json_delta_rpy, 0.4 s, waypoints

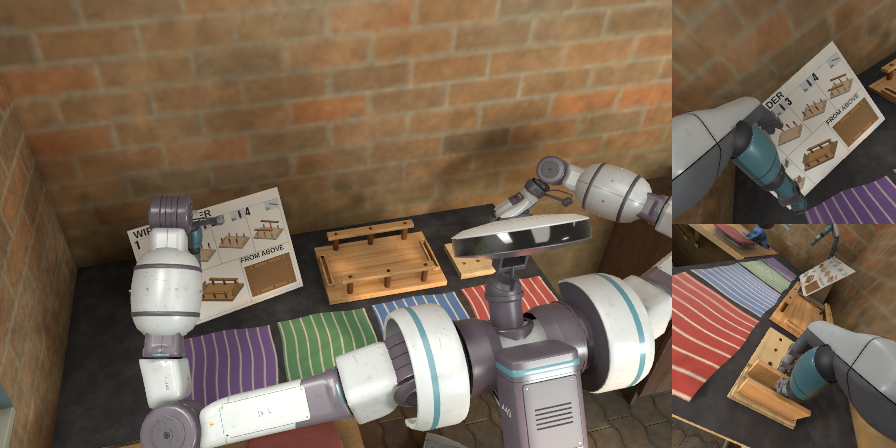R 650 -282 67, 0 4 -100, 0 100 4, 3, tips 21 45 153, 30 68 154, 6 69 155. L 593 613 247, 0 0 -100, -100 0 0, 119, tips 21 14 152, 30 -130 154, 6 -130 154. Base. Camera -582 509 1261, 76 -17 -63, -22 -97 -1

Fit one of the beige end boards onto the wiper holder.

{"right": {"position": {"x": 0.2, "y": -0.4, "z": 11.9}, "rotation": {"roll": -0.1, "pitch": 0.0, "yaw": -0.1}, "grip": 0.00, "thumb": {"thumb_x": 1.1, "thumb_y": 14.2, "thumb_z": -4.8}, "index": {"index_x": -0.1, "index_y": -8.1, "index_z": -3.6}, "middle": {"middle_x": 0.5, "middle_y": -6.4, "middle_z": -2.9}}, "left": {"position": {"x": -0.1, "y": 0.0, "z": 0.0}}}
